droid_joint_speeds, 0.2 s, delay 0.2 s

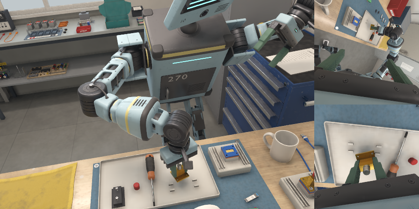R joints 120 33 -94 89 -87 88 -140, 555 -168 64, 0 1 -100, 28 -96 -1, 32. L joints 163 63 -100 114 -40 68 -112, 403 173 363, 16 -69 -71, 17 -69 70, 110. Torso joints 412. Base. Camera 1041 -293 740, -78 11 -61, 20 98 -7

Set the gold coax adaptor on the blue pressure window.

[0.07, -0.45, 0.09, -0.10, 0.07, 0.08, 0.69, 0.78, 0.00, -0.01, 0.00, 0.00, 0.00, 0.00, 0.01, 0.00, 0.000, 0.000, 0.000, 0.00]
